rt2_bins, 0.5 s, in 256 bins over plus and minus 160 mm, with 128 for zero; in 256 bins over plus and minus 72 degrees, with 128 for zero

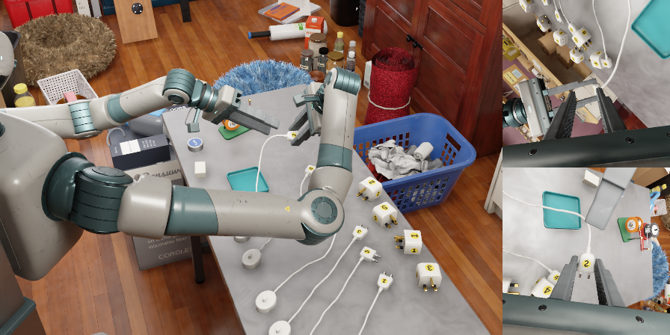R 664 -384 142, 16 51 -85, 76 49 44, 31. L 611 -334 192, 42 -74 -52, 20 63 -75, 37. Camera -546 -887 1151, 67 35 -65, 45 -89 -2

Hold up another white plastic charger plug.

0 115 123 138 142 138 113 217 128 128 128 128 128 128 181
